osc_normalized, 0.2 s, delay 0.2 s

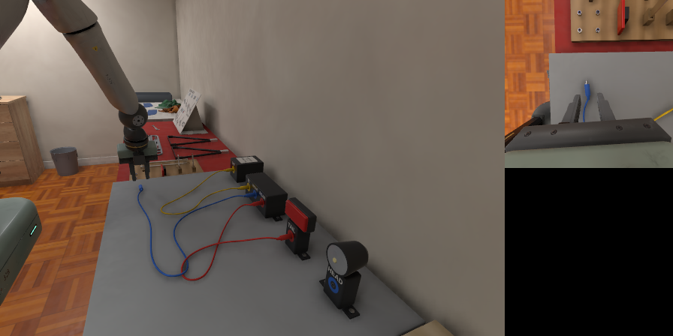R 363 369 58, -2 27 -96, 100 8 0, 30. Base. Camera 393 -506 424, 37 85 -37, 92 -38 4

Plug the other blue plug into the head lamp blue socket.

[-0.008, 0.021, -0.098, 0.001, -0.001, 0.010, 0.45, 0.000, 0.000, 0.000]
